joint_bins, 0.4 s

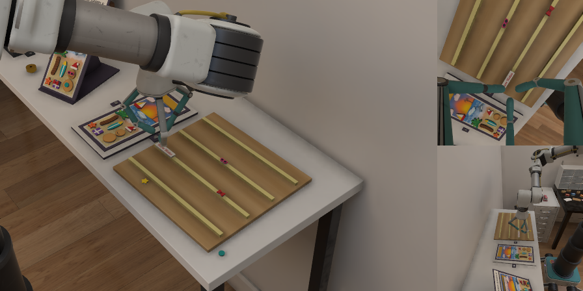R joints 68 24 -109 107 60 -71 -94, 437 6 51, 0 0 -100, -99 -12 0, 23, tips 0 -18 168, 16 9 168, -15 9 167. Torso joints 531. Base. Camera -70 -912 925, 45 62 -65, 81 -59 0

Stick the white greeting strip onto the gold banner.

127 128 128 126 128 129 128 33 128 128 128 128 128 128 128 128 128 128 128 128 128
